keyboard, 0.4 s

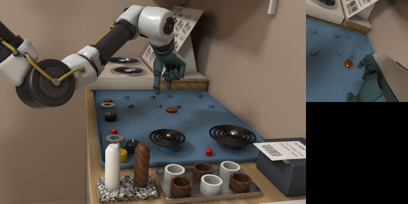R 48 260 912, 0 100 0, 44 0 90, 44, tips 15 8 120, 15 89 124, 6 44 74, -10 40 66, -21 39 60. Base. Camera 369, 2 32 95, 100 -6 0

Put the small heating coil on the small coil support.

> d3 f3 s35 q9 x25 thumb 1 12 -7 index 2 -17 -12
